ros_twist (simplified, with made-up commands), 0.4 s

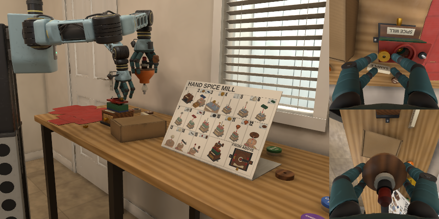R 490 -158 302, 0 0 -100, 92 39 0, 76, tips 18 -45 131, 19 47 131, -19 47 131, -19 -45 131. L 442 56 154, 7 4 -100, -44 90 0, 29, tips 18 23 131, 19 -23 131, -19 -22 131, -19 23 131. Base. Camera 158 -1412 406, 32 92 -21, 95 -32 1

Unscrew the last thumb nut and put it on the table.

right_twist: {linear: {x: 0.000, y: 0.000, z: 0.000}, angular: {x: 0.00, y: 0.00, z: 0.00}}
right_gripper: {position: 0.061}
right_thumb: {thumb_x: 0.000, thumb_y: 0.000, thumb_z: 0.000}
right_index: {index_x: 0.000, index_y: 0.000, index_z: 0.000}
right_middle: {middle_x: 0.000, middle_y: 0.000, middle_z: 0.000}
right_ring: {ring_x: 0.000, ring_y: 0.000, ring_z: 0.000}
left_twist: {linear: {x: -0.012, y: 0.015, z: -0.002}, angular: {x: 0.00, y: 0.00, z: 1.11}}
left_gripper: {position: 0.023}
left_thumb: {thumb_x: 0.001, thumb_y: -0.004, thumb_z: 0.000}
left_index: {index_x: 0.000, index_y: 0.004, index_z: -0.001}
left_middle: {middle_x: 0.000, middle_y: 0.011, middle_z: 0.000}
left_ring: {ring_x: 0.000, ring_y: -0.013, ring_z: -0.001}
cmd_vel: {linear: {x: 0.000, y: 0.000}, angular: {z: 0.000}}
